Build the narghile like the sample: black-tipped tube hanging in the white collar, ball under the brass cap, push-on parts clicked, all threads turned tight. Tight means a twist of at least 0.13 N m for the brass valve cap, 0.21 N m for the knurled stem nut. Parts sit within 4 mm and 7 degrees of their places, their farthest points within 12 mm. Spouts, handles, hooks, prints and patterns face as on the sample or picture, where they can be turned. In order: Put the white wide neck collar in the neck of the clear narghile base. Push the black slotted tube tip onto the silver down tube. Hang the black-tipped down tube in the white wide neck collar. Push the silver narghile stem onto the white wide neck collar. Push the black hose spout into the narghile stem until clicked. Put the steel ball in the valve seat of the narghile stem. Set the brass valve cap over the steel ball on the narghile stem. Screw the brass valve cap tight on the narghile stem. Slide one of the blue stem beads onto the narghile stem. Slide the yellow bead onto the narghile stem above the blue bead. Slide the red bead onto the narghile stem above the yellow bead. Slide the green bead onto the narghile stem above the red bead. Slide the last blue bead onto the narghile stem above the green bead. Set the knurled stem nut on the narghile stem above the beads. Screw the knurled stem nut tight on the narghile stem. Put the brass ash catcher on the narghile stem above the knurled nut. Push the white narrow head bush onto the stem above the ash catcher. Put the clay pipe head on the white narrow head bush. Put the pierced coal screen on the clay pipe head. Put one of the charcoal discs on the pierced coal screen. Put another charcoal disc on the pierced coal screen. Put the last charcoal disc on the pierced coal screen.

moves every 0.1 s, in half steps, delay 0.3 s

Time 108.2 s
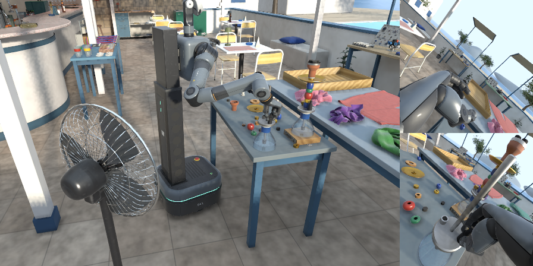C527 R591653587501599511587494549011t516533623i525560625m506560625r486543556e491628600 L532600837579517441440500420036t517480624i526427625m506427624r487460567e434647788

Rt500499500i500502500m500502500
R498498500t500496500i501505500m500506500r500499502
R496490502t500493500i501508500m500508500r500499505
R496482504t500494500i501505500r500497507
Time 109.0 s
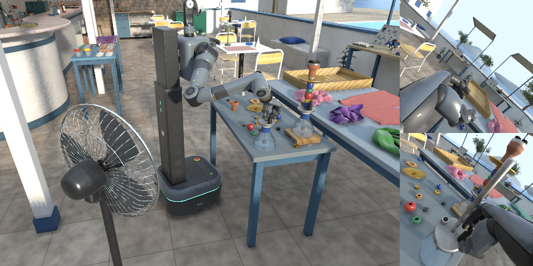C527 R590652588500599511587494549029t516524623i526569625m506570625r487541562e491628600 L532600837579518441440500420036t517480624i526427625m506427624r487460567e434647788

Rr500500501
Rt500502501i500496500m500497500
Rt500508501i499490500m500491500
Rt500512500i499493500m500489500
Rt500506500i499493500m500494500
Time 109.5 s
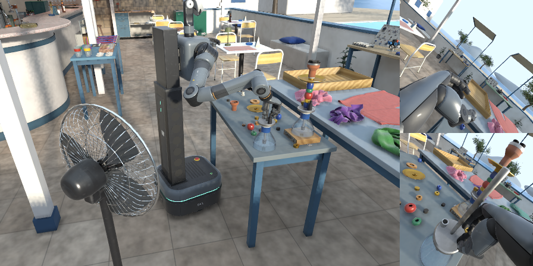C527 R590650588500599511587494549029t517524623i526569625m506569625r487540566e491628600 L532600837579518441440500420036t517480624i526427625m506427624r487460567e434647788

Rt500506499i500496499m500500499
Rt500505498i500495499m500496498r500500499
Rr500500498
Rt500505498i500497499m500494498
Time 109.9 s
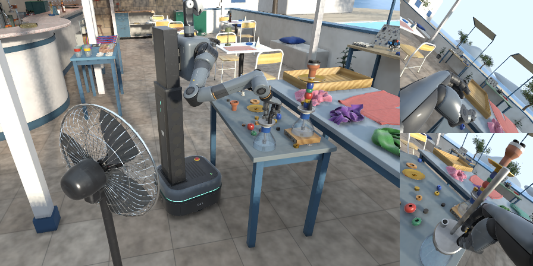C527 R590650588500599511587494549012t517533624i525561625m506562626r487540566e491628600 L532600837579518441440500420036t517480624i526427625m506427624r487460567e434647788

Rt500503499m500494498r500500498
Rr500500498
Rr500501498
Rr500501498
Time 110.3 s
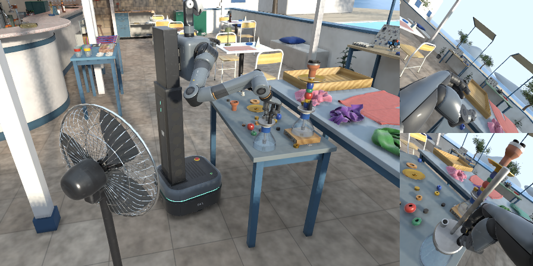C527 R590650588500599512587494549006t517536623i524556624m506562625r487540565e491628600 L532600837579518441440500420036t517480624i526427625m506427624r487460567e434647788

R498510498
R498520498500500502500
R496528498
R494538498500500504500
R494546498502500506500r500499501
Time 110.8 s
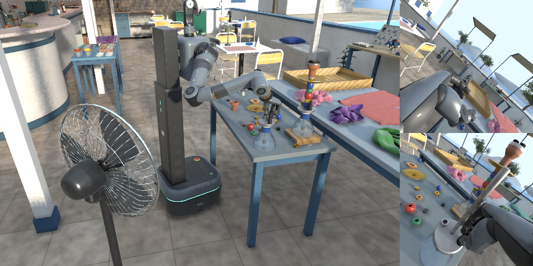C527 R590651588500599511587494549005t517537622i524555623m506561625r487541562e491628600 L532600837579518441440500420036t517480624i526427625m506427624r487460567e434647788

R494550496
Rm500494500
R494548498r500500501
hold
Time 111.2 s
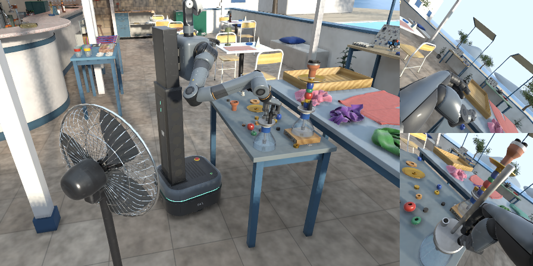C527 R590652588501599510587494549005t518537622i524555623m506562623r487541562e491628600 L531600838579517441440500420036t517480624i526427625m506427624r487460567e434647788

hold
R498544496t499503500
R500516496t499505499i500499500
R496512498t499506498m500493498r500500499
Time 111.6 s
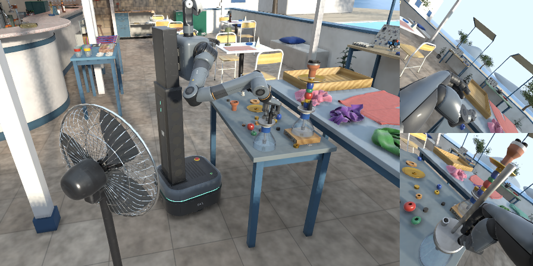C527 R589653589500599511587495549007t518537622i524555624m506565625r487540563e491628600 L531600838579517441440500420036t517480624i526427625m506427624r487460567e434647788

Rt499507498i500498500
Rt499507498m500492498
Rt499508497i500498499r500500499
Rt499510497i500498499m500491498r500501499
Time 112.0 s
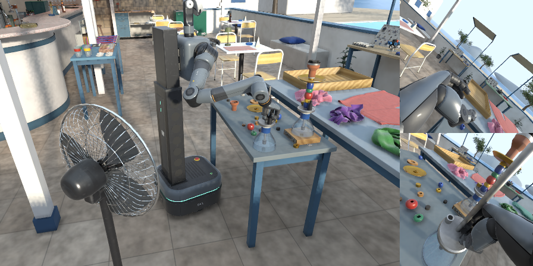C527 R589658588499599511587495549005t519536623i524555624m506562625r487541563e490630601 L532600838579517441440500420036t517480624i526427625m506427624r487460567e434647788

R500510496t499510496i500498499m500491497r500501498
R502508498500500500500t499511496i500498499m500490497
R504504498t499512496r500500498
R504502496500500500500t499513495i500498499m500490496
R502502496t499514495i500498499m500489496
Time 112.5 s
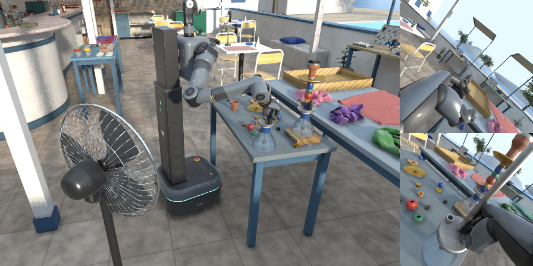C527 R589658588499599512587495549003t519538622i524552623m506561624r487541561e490630601 L532600837579517441440500420036t517480624i526427625m506427624r487460567e434647788

Rt500515495i500497499r500501499
Rt500515494m500488495r500501498
Rt500516494i500496499
Rt499514494
R502504498t499513495i500497499m500489496r500500499
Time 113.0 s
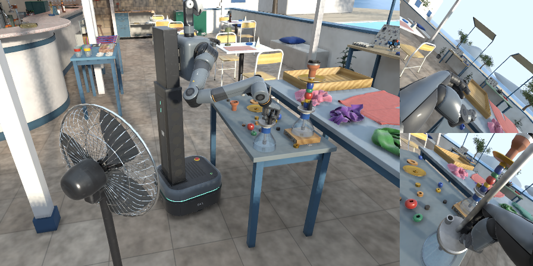C527 R590658588500599511587495549001t520539622i524552622m506561625r487542559e490630602 L532600837579517441440500420036t517480624i526427625m506427624r487460567e434647788

R502508498t499509497i500498499m500492497
Rt500503499i500499500m500497499
Rt500499500i500501500m500501500r500500501
Ri500502500m500502500
Rt499499500i500503500m500503501
R500506498500500500500t499498500i500503500m500504501
Rt499494500i501508501m500507501r500499501
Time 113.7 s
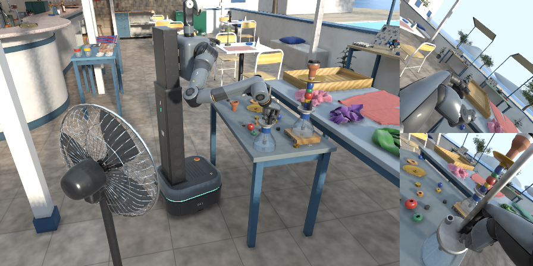C527 R590658588500599511587495549002t520538623i524552623m506560624r487542557e490630602 L532600837579517441440500420036t517480624i526427625m506427624r487460567e434647788

Rt497486500i501513501m500513501r500499504
Rt496484500i501513501m500514501r500498506
Rt496484501i501509501m500513501r500499506
Rt496486501i500505501m500509501r500499504
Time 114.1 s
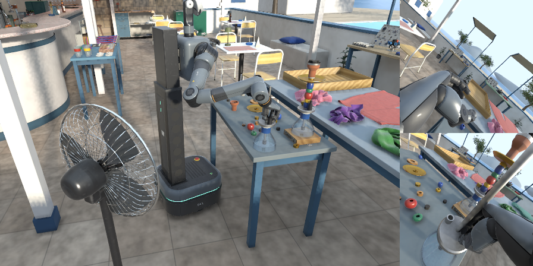C527 R590658588500599511587495549007t520536622i524556623m506562623r487542559e490630602 L532600837579517441440500420036t517480624i526427625m506427624r487460567e434647788

Rt497487501i500504501m500507501r500500503
R500506500
Rt499494501m500502500
Rt500500501m500496500
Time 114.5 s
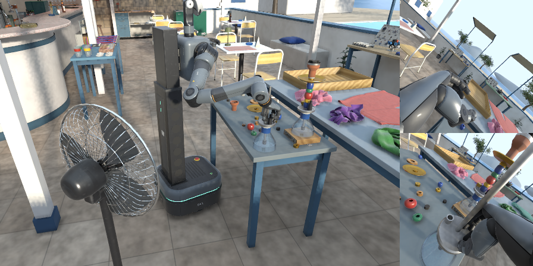C527 R590658588500599511587495549031t517524622i525569624m506576624r487540565e490630602 L532600837579517441440500420036t517480624i526427625m506427624r487460567e434647788

Rt501501501
hold
R500504500t500498501
R500490498t501506499i500496499m500497499r500500499
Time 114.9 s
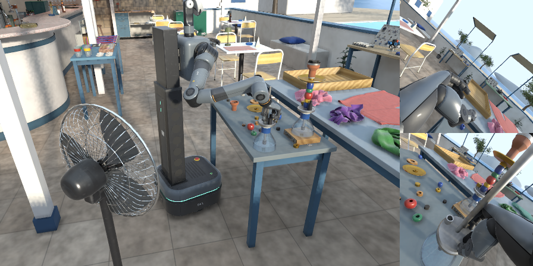C527 R590658588500599511587495549037t516521623i526571625m506578624r487540567e490630602 L532600837579517441440500420036t517480624i526427625m506427624r487460567e434647788

R500468496t501513497i499493498m500494498r500500497
R502434494t502518496i499491498m500492498
R504414492500498502500t500496501i500503501m500499501r500500501
R522430499495494512500m500502502
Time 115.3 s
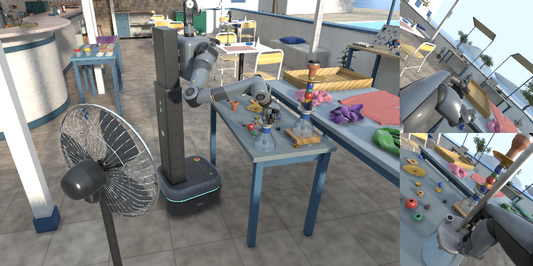C527 R590657588499599511587495549034t517522623i526571625m506574624r487540567e490629601 L532600837579518441440500420036t517480624i526427625m506427624r487460567e434647788

R545460510491490524500t499487503
R555482530489488531500i500503500
R554492548487486531500
R537490570485484531500
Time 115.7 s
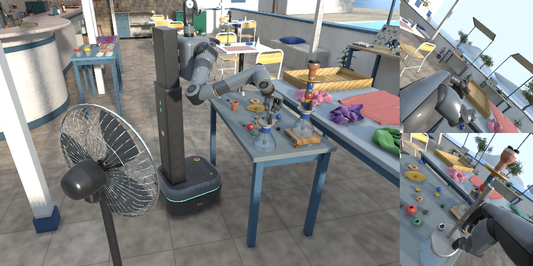C527 R591642587496599509586499551025t517528622i525568625m506570624r487540566e495623596 L532600837579517441440500420036t517480624i526427625m506427624r487460567e434647788

R518486589487482529500e559454485
R499492602489482527500e544460490
R485500607493482524500
R475512605499484518500
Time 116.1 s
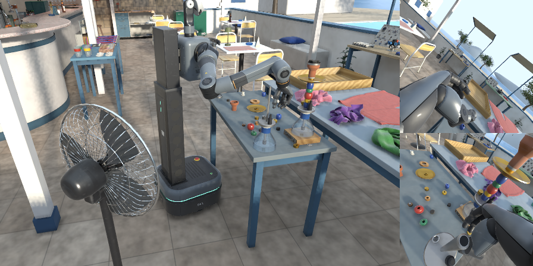C527 R601639596472596499577524559032t517522624i526571625m506571625r487540567e513612589 L532600837579518441440500420036t517480624i526427625m506427624r487460567e434647788

R471522601503486512500
R466536598508486506500
R468546592514488499500
R470558583520492493500e474532507
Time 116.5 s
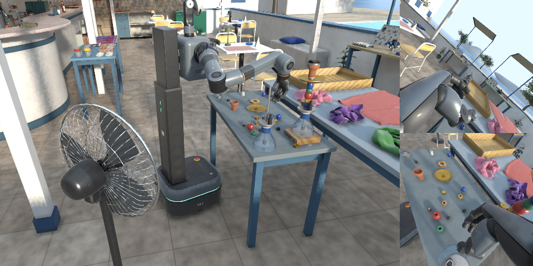C527 R598638619456589488563540566033t517522624i526571625m506571625r487540567e521606587 L532600837579518441440500420036t517480624i526427625m506427624r487460567e434647788

R473568577524496489500
R475574567529498487500
R481574557533500482500
R486566543529502483500
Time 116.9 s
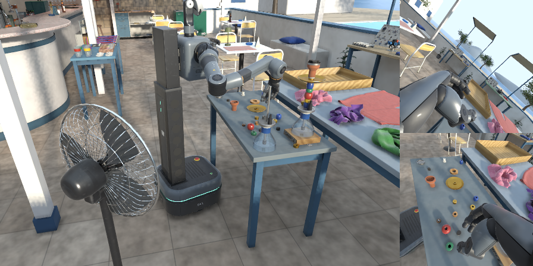C527 R592648639456590491556535575033t517522624i526571625m506571625r487540567e519611589 L532600837579518441440500420036t517480624i526427625m506427624r487460567e434647788

R491554530525504485500
R495538518518504489500
R496524510512502493500
hold
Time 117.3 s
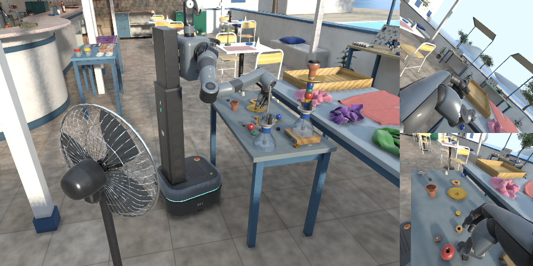C527 R588664653467594511558511581033t517522624i526571625m506571625r487540567e509621593 L532600837579518441440500420036t517480624i526427625m506427624r487460567e434647788

R500502500
hold
hold
R500500500 B500500503
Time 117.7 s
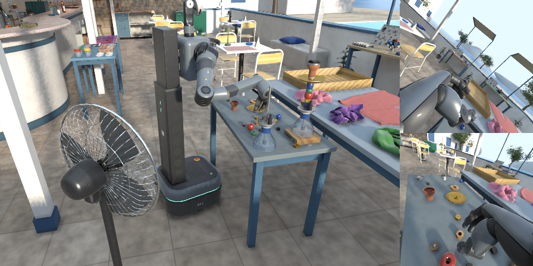C527 R587670656472594520560500580033t517522624i526571625m506571625r487540567e504626596 L532600837579518441440500420036t517480624i526427625m506427624r487460567e434647788

B500500513
B500500528
R500500502 L498500502 B500500543
L496500502 B500500555
B500500563
